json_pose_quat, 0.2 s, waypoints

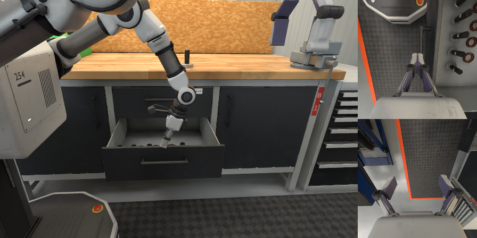R 685 -250 600, 0 0 -100, 0 100 0, 96. L 479 129 210, -35 2 -94, 3 100 1, 0. Camera 476 -590 627, 7 91 -40, 100 -7 2
{"right": {"position": [0.685, -0.250, 0.600], "rotation": [0.002, -0.001, -1.000, 0.000], "gripper": 0.096}, "left": {"position": [0.479, 0.129, 0.210], "rotation": [0.180, -0.015, -0.984, -0.008], "gripper": 0.000}}

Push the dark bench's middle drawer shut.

{"right": {"position": [0.685, -0.249, 0.600]}, "left": {"position": [0.474, 0.112, 0.162], "rotation": [0.189, -0.004, -0.982, -0.002]}}
